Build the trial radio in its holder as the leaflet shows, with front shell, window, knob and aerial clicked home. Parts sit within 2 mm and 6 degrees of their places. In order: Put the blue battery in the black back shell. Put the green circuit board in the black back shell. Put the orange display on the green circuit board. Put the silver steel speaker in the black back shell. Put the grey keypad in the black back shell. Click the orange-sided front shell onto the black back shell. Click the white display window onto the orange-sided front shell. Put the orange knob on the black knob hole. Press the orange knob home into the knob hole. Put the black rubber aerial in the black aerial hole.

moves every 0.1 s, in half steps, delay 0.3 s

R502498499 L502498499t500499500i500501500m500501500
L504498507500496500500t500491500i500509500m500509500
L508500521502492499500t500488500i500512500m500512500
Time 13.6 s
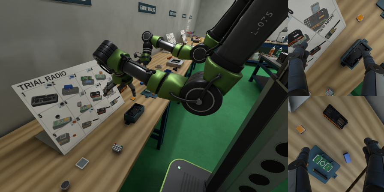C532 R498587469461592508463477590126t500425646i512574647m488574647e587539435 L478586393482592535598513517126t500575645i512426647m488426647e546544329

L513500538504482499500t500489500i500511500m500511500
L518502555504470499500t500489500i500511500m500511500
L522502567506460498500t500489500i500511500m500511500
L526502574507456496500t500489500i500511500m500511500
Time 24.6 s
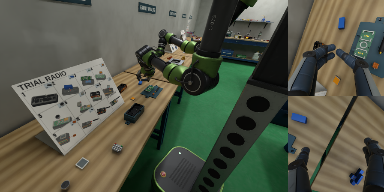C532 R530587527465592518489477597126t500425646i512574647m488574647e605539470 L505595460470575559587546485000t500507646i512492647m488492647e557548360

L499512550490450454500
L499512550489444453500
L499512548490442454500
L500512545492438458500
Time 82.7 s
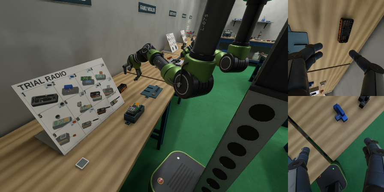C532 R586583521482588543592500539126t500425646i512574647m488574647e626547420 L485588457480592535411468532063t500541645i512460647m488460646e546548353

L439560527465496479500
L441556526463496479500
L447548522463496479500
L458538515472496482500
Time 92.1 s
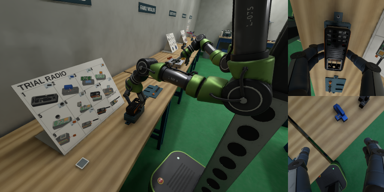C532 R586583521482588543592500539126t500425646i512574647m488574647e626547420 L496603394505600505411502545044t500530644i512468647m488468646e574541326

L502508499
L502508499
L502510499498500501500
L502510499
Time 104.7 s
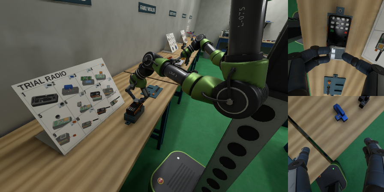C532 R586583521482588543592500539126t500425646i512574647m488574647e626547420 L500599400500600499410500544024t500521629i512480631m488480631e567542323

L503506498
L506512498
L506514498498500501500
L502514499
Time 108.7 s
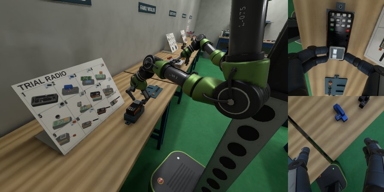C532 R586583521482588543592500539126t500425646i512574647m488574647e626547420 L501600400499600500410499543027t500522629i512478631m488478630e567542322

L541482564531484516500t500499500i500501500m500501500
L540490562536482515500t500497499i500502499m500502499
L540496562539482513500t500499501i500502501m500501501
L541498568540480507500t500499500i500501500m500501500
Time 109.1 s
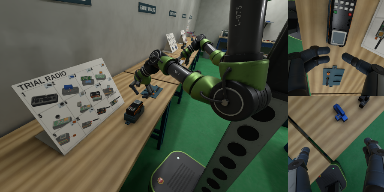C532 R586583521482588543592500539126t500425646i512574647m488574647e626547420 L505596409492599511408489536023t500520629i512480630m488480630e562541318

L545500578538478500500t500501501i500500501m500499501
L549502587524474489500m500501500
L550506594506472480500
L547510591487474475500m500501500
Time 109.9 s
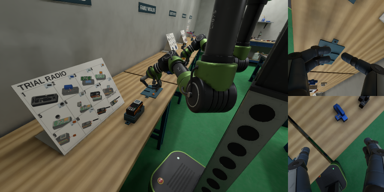C532 R586583521482588543592500539126t500425646i512574647m488574647e626547420 L521598438492597525401490505021t500520630i512481631m488482630e549547335

L526552545468484487500
L517554530476488492500
L509546513485492495500
L502528503
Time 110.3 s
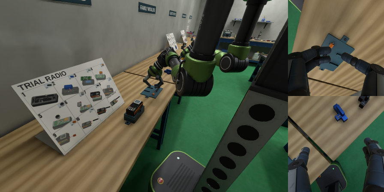C532 R586583521482588543592500539126t500425646i512574647m488574647e626547420 L525604447498600506400498496021t500520630i512482631m488482630e548547358

hold
hold
hold
hold
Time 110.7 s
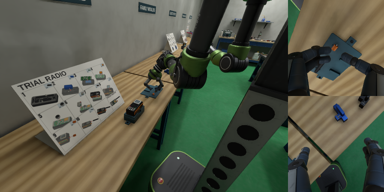C532 R586583521482588543592500539126t500425646i512574647m488574647e626547420 L526610449500600499400500493021t500520630i512482631m488482630e547546365

L499508498500498500500
L499518498503498501500
L499530498503498501500
L498536497503498501500
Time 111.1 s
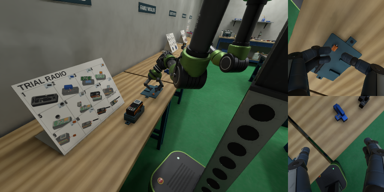C532 R586583521482588543592500539126t500425646i512574647m488574647e626547420 L526611449500600499400500492021t500520630i512482631m488482630e547546365

L500534496
L500526496
L497516492
L495506489
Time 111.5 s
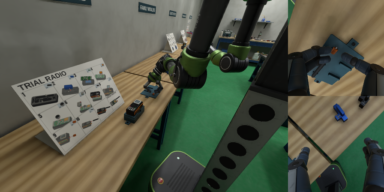C532 R586583521482588543592500539126t500425646i512574647m488574647e626547420 L526616449500600500400500491021t500520630i512482631m488482630e547546365

L492502484
L494500483
L495500484
hold
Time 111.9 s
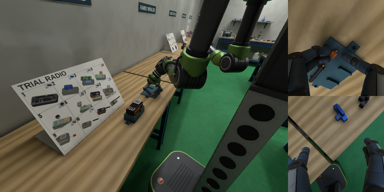C532 R586583521482588543592500539126t500425646i512574647m488574647e626547420 L525618447500600500400500491021t500520630i512482631m488482630e547547364

L501498502
L506500510
L509500513
L509502513
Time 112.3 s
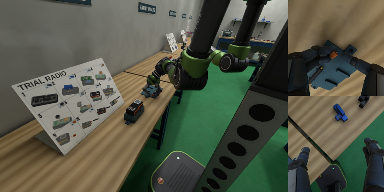C532 R586583521482588543592500539126t500425646i512574647m488574647e626547420 L525618446500600500400500491021t500520630i512482631m488482630e547547362

hold
hold
hold
hold
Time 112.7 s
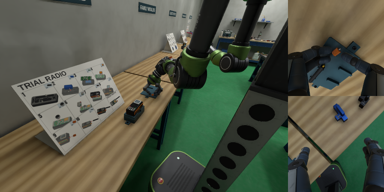C532 R586583521482588543592500539126t500425646i512574647m488574647e626547420 L526619448500600500400500491021t500520630i512482631m488482630e547546365

L499500498500510500500
L499500498501522502500
L501502497499530503500
L502502499499532503500
L502502499500522500500
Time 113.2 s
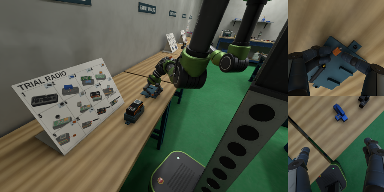C532 R586583521482588543592500539126t500425646i512574647m488574647e626547420 L526619448500600500400500496021t500520630i512482631m488482630e547546364

hold
hold
Lt500496500i500505500m500504500
Lt500495500m500505500
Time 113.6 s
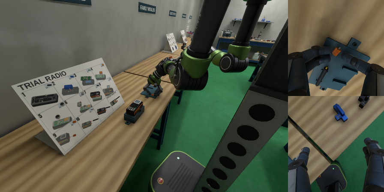C532 R586583521482588543592500539126t500425646i512574647m488574647e626547420 L526619448499600500401499510021t500520630i512482631m488482630e548547362

L501498497t500495500i500505500m500505500
Lt500495500i500505500m500505500
Lt500495500i500505500m500505500
Lt500495500i500505500m500505500
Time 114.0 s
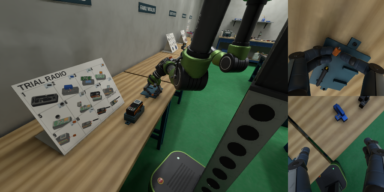C532 R586583521482588543592500539126t500425646i512574647m488574647e626547420 L526619448499600500401499511012t500515630i512487631m488486630e548547362

Lt500500499i500501499m500505500
Lt500500499i500500499m500505500
Lt500498499i500502499m500500499
Lt500495498i500504499m500500499
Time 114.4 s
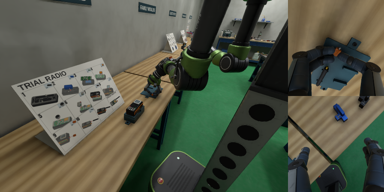C532 R586583521482588543592500539126t500425646i512574647m488574647e626547420 L526619448499600500401499511005t500513630i512489631m488492631e548547362

Lt500493497i500506498m500502498
Lt500493496i500507496m500503498
hold
Li500508495m500502499
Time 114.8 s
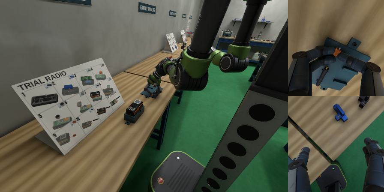C532 R586583521482588543592500539126t500425646i512574647m488574647e626547420 L526619448499600500401499511001t500510629i512489632m488494629e548547362

hold
Lt500496498
hold
hold
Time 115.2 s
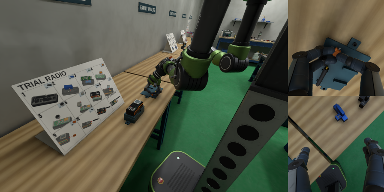C532 R586583521482588543592500539126t500425646i512574647m488574647e626547420 L526619448499600500401499511000t500509628i512489632m488496628e548547362

L501494497
L501488497
L501482497
L500474496501500502500
L494460483510498508500
L487448465519496514500
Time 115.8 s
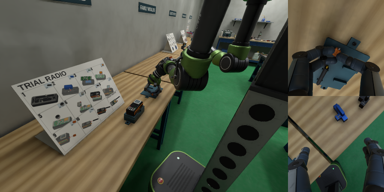C532 R586583521482588543592500539126t500425646i512574647m488574647e626547420 L526618448499600500401499511000t500509628i512489632m488496628e548547361

L480454446529492519500
L472466430536490522500
L463478412538488523500t500496499i500509494
L455486400534486523500
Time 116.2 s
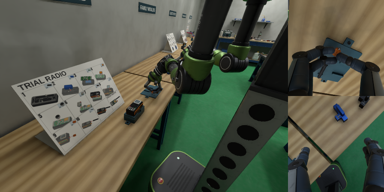C532 R586583521482588543592500539126t500425646i512574647m488574647e626547420 L523610443491599511401490507000t500509628i512489632m488496628e548548352

L453492397521482529500
L455496400509480537500
L462500411505480542500
L464500418504484540500
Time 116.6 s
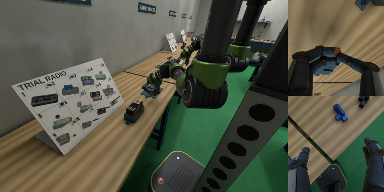C532 R586583521482588543592500539126t500425646i512574647m488574647e626547420 L516607427474593527403474495000t500509629i512489632m488496628e548546330

L471502436504488533500
L478502450504492521500
L488502470
L495500484500498504500
